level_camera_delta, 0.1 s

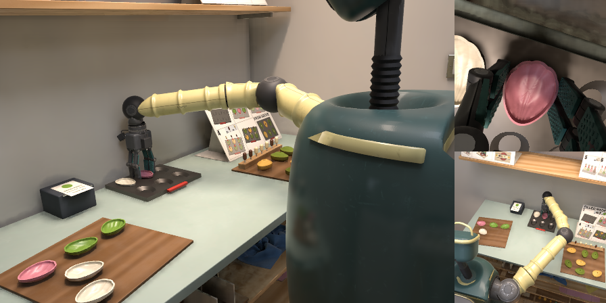R -332 476 1373, 0 100 0, 61 0 80, 57. Base. Camera 514, -1 29 96, 100 5 0

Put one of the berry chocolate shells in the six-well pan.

R500504501500500500497 B500500500
